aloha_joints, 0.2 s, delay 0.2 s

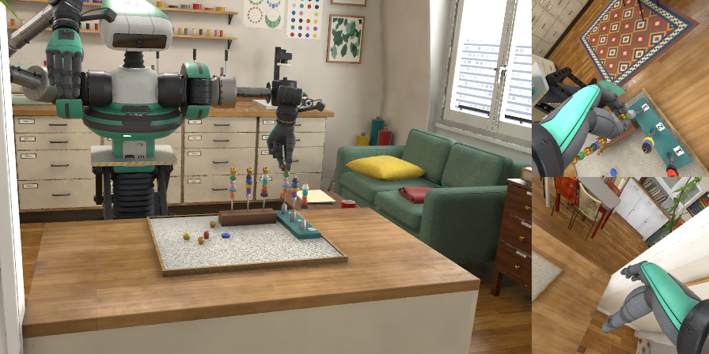R joints 111 41 -69 87 -107 96 -138, 575 -175 424, 0 0 -100, 100 0 0, 96, tips 15 -12 123, 21 106 124, 4 106 125, -13 107 122, -28 104 102. L joints 100 84 -89 106 98 -110 -159, 392 428 181, 34 -2 -94, 94 -4 34, 10, tips 15 -34 124, 24 -59 125, 6 -60 125, -10 -43 56, -22 -42 51. Torso joints 287. Base. Camera 1923 -144 563, -92 30 -25, 30 95 5
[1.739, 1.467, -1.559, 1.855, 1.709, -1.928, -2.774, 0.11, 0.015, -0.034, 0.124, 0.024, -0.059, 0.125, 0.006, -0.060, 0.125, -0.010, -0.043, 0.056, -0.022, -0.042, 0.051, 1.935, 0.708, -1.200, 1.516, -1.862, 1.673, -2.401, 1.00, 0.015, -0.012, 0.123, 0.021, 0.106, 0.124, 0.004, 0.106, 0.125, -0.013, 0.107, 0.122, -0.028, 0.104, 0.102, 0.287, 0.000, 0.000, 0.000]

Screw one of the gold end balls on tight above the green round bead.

[1.725, 1.463, -1.544, 1.826, 1.766, -1.907, -2.551, 0.18, 0.015, -0.031, 0.125, 0.023, -0.062, 0.126, 0.006, -0.063, 0.125, -0.010, -0.044, 0.055, -0.021, -0.042, 0.051, 1.935, 0.708, -1.200, 1.517, -1.862, 1.673, -2.401, 1.00, 0.015, -0.012, 0.123, 0.021, 0.106, 0.124, 0.004, 0.106, 0.125, -0.013, 0.107, 0.122, -0.028, 0.104, 0.102, 0.287, 0.000, 0.000, 0.000]
